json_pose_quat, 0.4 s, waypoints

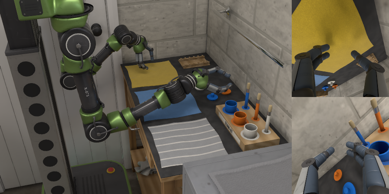R 670 -184 934, 97 -18 -16, -24 -78 -57, 29, tips 0 -24 146, 12 22 147, -12 23 147. L 428 252 851, 34 0 -94, 72 64 26, 54, tips 0 36 146, 12 -35 146, -12 -35 146. Base. Camera 90 -1339 1649, 17 83 -53, 97 -22 -5
{"right": {"position": [0.670, -0.184, 0.934], "rotation": [0.140, -0.699, 0.298, -0.634], "gripper": 0.029, "thumb": [0.000, -0.024, 0.146], "index": [0.012, 0.022, 0.147], "middle": [-0.012, 0.023, 0.147]}, "left": {"position": [0.428, 0.252, 0.851], "rotation": [0.157, 0.416, 0.893, 0.074], "gripper": 0.054, "thumb": [0.000, 0.036, 0.146], "index": [0.012, -0.035, 0.146], "middle": [-0.012, -0.035, 0.146]}, "base": [0.000, 0.000, 0.000]}

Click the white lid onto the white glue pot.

{"right": {"position": [0.665, -0.130, 0.934], "rotation": [0.248, -0.624, 0.490, -0.556], "index": [0.012, 0.023, 0.147], "middle": [-0.012, 0.022, 0.146]}, "left": {"thumb": [0.000, 0.036, 0.145]}}
